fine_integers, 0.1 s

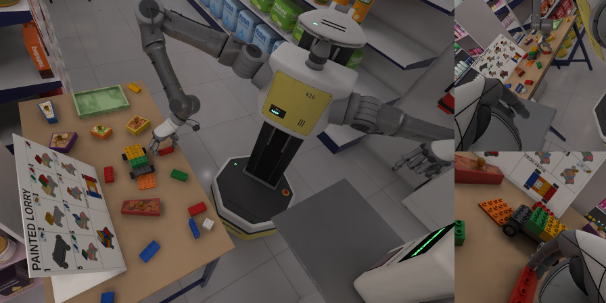R 414 -389 16, 0 0 -100, 87 -49 0, 57, tips 12 13 134, 25 87 136, 7 87 135, -11 44 65. L 270 397 378, 0 1 -100, -42 91 1, 55, tips 11 -2 134, 16 -100 136, 7 -47 80, -11 -44 71. Base. Camera 923 55 867, -60 -20 -77, -49 86 16
41372,-38865,1594,27146,15778,-20,5732,1246,1326,13402,2529,8668,13553,661,8690,13520,-1090,4360,6493,27045,39737,37844,6770,-30670,-97,5503,1064,-198,13378,1618,-9974,13555,662,-4669,8024,-1105,-4384,7127,0,0,0

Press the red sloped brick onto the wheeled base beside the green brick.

41366,-38891,1834,27217,15660,-37,4275,1549,5041,12496,2365,6710,13262,608,6741,13029,-1089,4434,6282,27044,39737,37844,6772,-30677,-96,5488,1022,-268,13378,1621,-9970,13557,660,-4669,8032,-1108,-4414,7049,-10,6,-1
